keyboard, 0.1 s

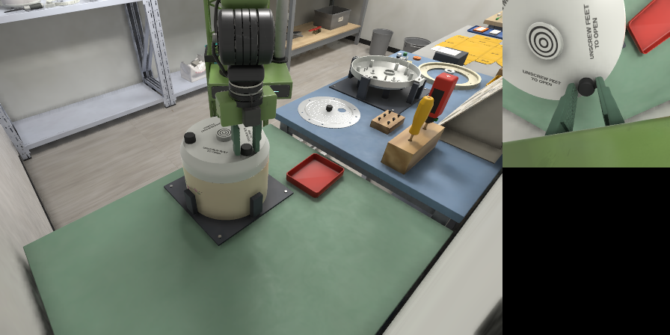R -9 406 522, 0 100 0, 95 0 30, 33. Base. Camera 585, 0 66 75, 100 0 0

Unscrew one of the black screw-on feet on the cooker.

-
